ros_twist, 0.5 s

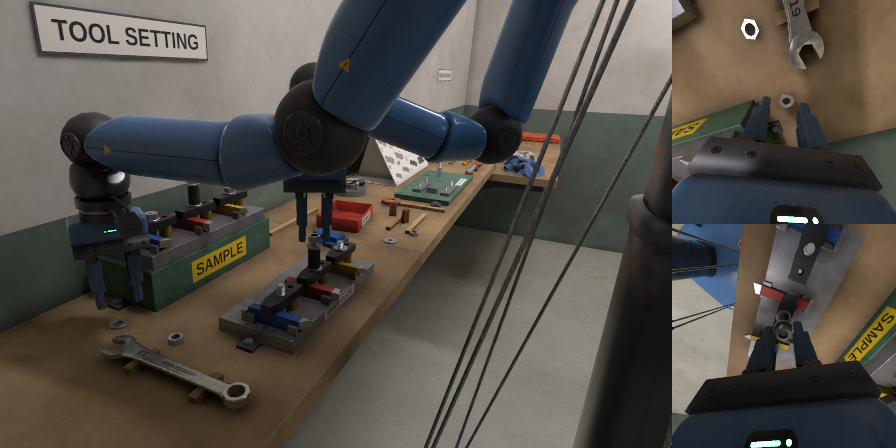R 372 54 124, 0 0 -100, 87 49 0, 27. L 584 265 56, 0 0 -100, 51 86 0, 38. Base. Camera 50 645 375, 41 -85 -33, -90 -44 3

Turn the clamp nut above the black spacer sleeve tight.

right_twist: {linear: {x: 0.000, y: 0.000, z: -0.001}, angular: {x: 0.00, y: 0.00, z: 2.18}}
right_gripper: {position: 0.027}
left_twist: {linear: {x: 0.000, y: 0.000, z: 0.000}, angular: {x: 0.00, y: 0.00, z: 0.00}}
left_gripper: {position: 0.038}
cmd_vel: {linear: {x: 0.000, y: 0.000}, angular: {z: 0.000}}
